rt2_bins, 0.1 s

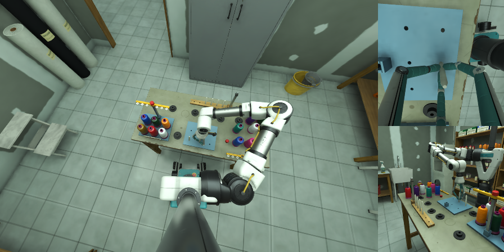R 334 -75 55, -6 1 -100, -80 60 5, 6, tips 0 -7 199, 10 6 199, -8 5 198. Base. Camera 73 -5 1037, 36 2 -93, 3 -100 0

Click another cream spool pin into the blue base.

0 128 128 129 128 128 128 243 128 128 128 128 128 128 128 128 128 128 128 128
